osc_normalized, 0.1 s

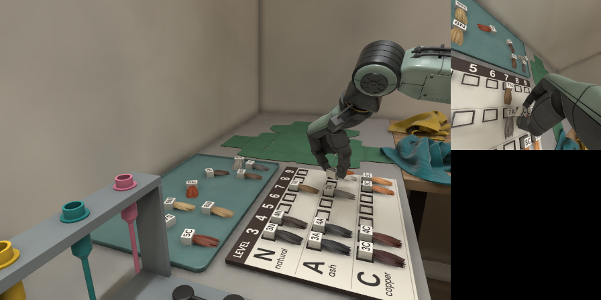R 308 266 879, 16 -24 -96, 83 56 0, 11, tips 20 35 149, 21 76 150, 8 54 76, -14 51 68. Base. Camera -369 423 1149, 94 12 -32, 12 -99 -3

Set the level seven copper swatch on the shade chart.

[-0.011, -0.036, -0.001, -0.013, 0.001, -0.119, 1.00, 0.000, 0.000, 0.000, 0.000, 0.000, 0.000, 0.000, 0.000, 0.000, 0.000, 0.000, 0.000, 0.000, 0.000, 0.000]
